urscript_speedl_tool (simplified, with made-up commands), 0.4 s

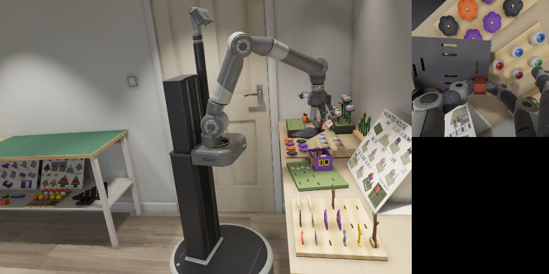R 520 476 1472, 4 100 4, 77 -6 63, 13, tips 0 -20 175, 30 95 176, 0 16 177, -30 96 176. Base. Camera 649, -4 31 95, 99 12 0

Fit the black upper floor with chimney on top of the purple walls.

speedl(in_tool([-0.116, -0.156, -0.033, -0.01, 0.07, -1.37]), a=5)
rq_move(255)
set_thumb([0.000, 0.000, 0.000])
set_index([0.000, 0.000, 0.000])
set_middle([0.000, 0.000, 0.000])
set_ring([0.000, 0.000, 0.000])
set_base([0.000, 0.000, 0.000])
